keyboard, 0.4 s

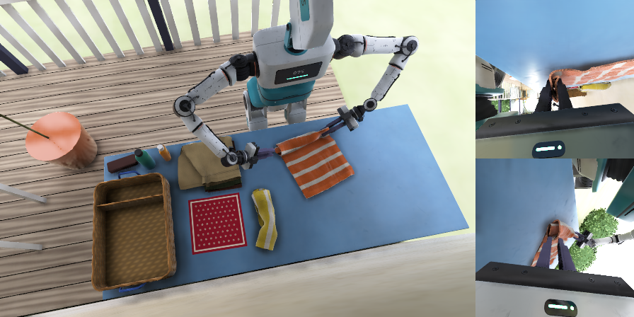R 135 1230 526, 79 50 34, 29 -81 52, 16. L 422 1269 653, -80 50 -32, 37 0 -93, 13. Base. Camera 1296, -3 93 37, 100 3 0

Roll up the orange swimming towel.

R> k34 q22 l15 z52 L> x5
